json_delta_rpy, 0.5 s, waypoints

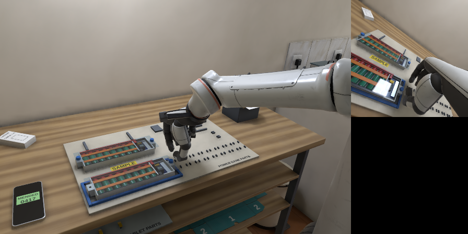R 481 193 869, 0 1 -100, 99 16 0, 6, tips 24 48 155, 25 89 157, 9 61 104, -14 57 93, -31 56 84. Base. Camera -213 385 1360, 86 -23 -45, -24 -97 4

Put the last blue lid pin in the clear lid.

{"arm": {"position": {"x": 159.8, "y": -117.5, "z": 8.6}, "rotation": {"roll": -0.1, "pitch": -0.1, "yaw": -0.1}, "thumb": {"thumb_x": -0.1, "thumb_y": -1.2, "thumb_z": 0.1}, "index": {"index_x": 0.0, "index_y": -3.0, "index_z": -1.0}, "middle": {"middle_x": -1.0, "middle_y": 0.9, "middle_z": 1.3}, "little": {"little_x": 0.3, "little_y": 0.1, "little_z": 0.2}}, "base": {"forward": -0.1, "left": -0.2, "turn_left": 0.0}}
